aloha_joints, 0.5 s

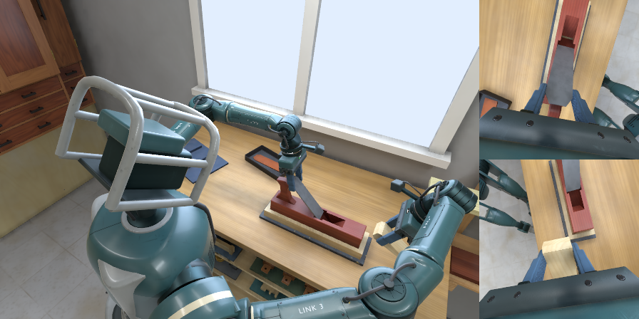R joints 101 25 -98 44 -55 99 83, 581 -187 202, -20 37 -91, 87 49 0, 47. L joints 106 35 -97 93 -76 79 -2, 504 105 184, 10 -19 -98, -87 -50 0, 47. Torso joints 391. Base. Camera 21 -429 844, 36 70 -62, 88 -47 -1
[1.846, 0.603, -1.694, 1.627, -1.332, 1.377, -0.040, 0.43, 1.771, 0.433, -1.717, 0.768, -0.968, 1.725, 1.441, 0.43, 0.391, 0.000, 0.000, 0.000]

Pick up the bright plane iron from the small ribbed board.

[1.783, 0.524, -1.714, 1.562, -1.378, 1.316, -0.031, 0.34, 1.671, 0.315, -1.616, 0.628, -0.818, 1.752, 1.453, 0.34, 0.391, 0.000, 0.000, 0.000]
